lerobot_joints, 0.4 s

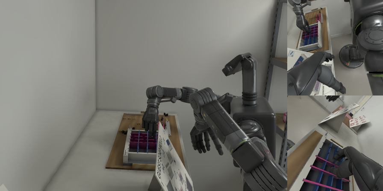R joints 97 30 -78 92 111 -69 -36, 473 -11 95, 2 2 -100, -10 99 2, 11, tips 15 34 124, 24 60 125, 6 60 125, -10 39 64, -22 40 58. L joints 79 95 -30 130 142 -106 -3, 178 317 203, -42 14 -90, -42 85 33, 96, tips 15 12 123, 21 -106 124, 4 -106 125, -13 -107 122, -28 -104 102. Torso joints 212. Base. Camera 196 1338 659, 23 -94 -25, -97 -25 4
{"right_j1.pos": 96.5, "right_j2.pos": 30.5, "right_j3.pos": -78.3, "right_j4.pos": 92.4, "right_j5.pos": 110.9, "right_j6.pos": -68.9, "right_j7.pos": -35.9, "right_grip.pos": 12, "right_thumb_x.pos": 14.7, "right_thumb_y.pos": 33.7, "right_thumb_z.pos": 124.4, "right_index_x.pos": 23.9, "right_index_y.pos": 60.2, "right_index_z.pos": 125.3, "right_middle_x.pos": 6.2, "right_middle_y.pos": 60.1, "right_middle_z.pos": 125.0, "right_ring_x.pos": -9.8, "right_ring_y.pos": 39.0, "right_ring_z.pos": 64.2, "right_little_x.pos": -21.9, "right_little_y.pos": 39.9, "right_little_z.pos": 58.4, "left_j1.pos": 79.4, "left_j2.pos": 95.2, "left_j3.pos": -30.2, "left_j4.pos": 129.9, "left_j5.pos": 142.4, "left_j6.pos": -105.6, "left_j7.pos": -2.5, "left_grip.pos": 100, "left_thumb_x.pos": 15.1, "left_thumb_y.pos": 12.0, "left_thumb_z.pos": 123.1, "left_index_x.pos": 21.1, "left_index_y.pos": -105.7, "left_index_z.pos": 124.2, "left_middle_x.pos": 4.0, "left_middle_y.pos": -106.2, "left_middle_z.pos": 125.3, "left_ring_x.pos": -12.5, "left_ring_y.pos": -106.9, "left_ring_z.pos": 121.5, "left_little_x.pos": -28.1, "left_little_y.pos": -104.4, "left_little_z.pos": 102.2, "t1.pos": 211.9, "forward.pos": 0.0, "left.pos": 0.0, "turn_left.pos": 0.0}

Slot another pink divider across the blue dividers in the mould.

{"right_j1.pos": 99.4, "right_j2.pos": 42.6, "right_j3.pos": -80.8, "right_j4.pos": 102.1, "right_j5.pos": 104.4, "right_j6.pos": -63.5, "right_j7.pos": -18.5, "right_grip.pos": 12, "right_thumb_x.pos": 14.7, "right_thumb_y.pos": 33.8, "right_thumb_z.pos": 124.4, "right_index_x.pos": 23.9, "right_index_y.pos": 60.1, "right_index_z.pos": 125.3, "right_middle_x.pos": 6.2, "right_middle_y.pos": 60.6, "right_middle_z.pos": 125.0, "right_ring_x.pos": -9.8, "right_ring_y.pos": 40.2, "right_ring_z.pos": 65.5, "right_little_x.pos": -20.8, "right_little_y.pos": 39.8, "right_little_z.pos": 59.1, "left_j1.pos": 79.9, "left_j2.pos": 97.5, "left_j3.pos": -30.4, "left_j4.pos": 130.3, "left_j5.pos": 141.7, "left_j6.pos": -105.5, "left_j7.pos": -5.5, "left_grip.pos": 100, "left_thumb_x.pos": 15.1, "left_thumb_y.pos": 12.0, "left_thumb_z.pos": 123.1, "left_index_x.pos": 21.1, "left_index_y.pos": -105.7, "left_index_z.pos": 124.2, "left_middle_x.pos": 4.0, "left_middle_y.pos": -106.2, "left_middle_z.pos": 125.3, "left_ring_x.pos": -12.5, "left_ring_y.pos": -106.9, "left_ring_z.pos": 121.5, "left_little_x.pos": -28.1, "left_little_y.pos": -104.4, "left_little_z.pos": 102.2, "t1.pos": 211.5, "forward.pos": 0.0, "left.pos": -0.2, "turn_left.pos": 0.0}
